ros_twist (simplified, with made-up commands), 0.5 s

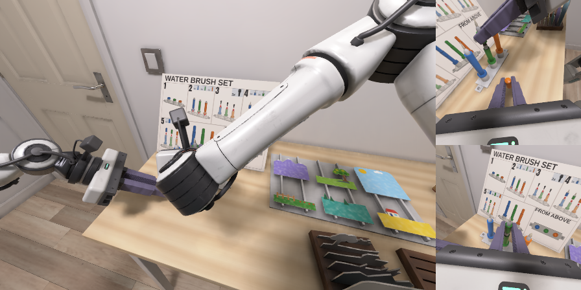R 511 -28 981, 86 -8 -50, -9 -100 0, 19. L 457 72 897, 3 -77 -64, -100 -5 0, 16. Base. Head -12 38. Camera 154 -18 1270, 77 -16 -62, -21 -98 0

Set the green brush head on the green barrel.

right_twist: {linear: {x: 0.000, y: 0.000, z: -0.027}, angular: {x: 0.00, y: 0.00, z: 0.00}}
right_gripper: {position: 0.013}
left_twist: {linear: {x: 0.001, y: 0.001, z: -0.042}, angular: {x: 0.00, y: 0.00, z: 0.00}}
left_gripper: {position: 0.000}
cmd_vel: {linear: {x: 0.000, y: 0.000}, angular: {z: 0.000}}
head: {pan: 0.00, tilt: 0.00}
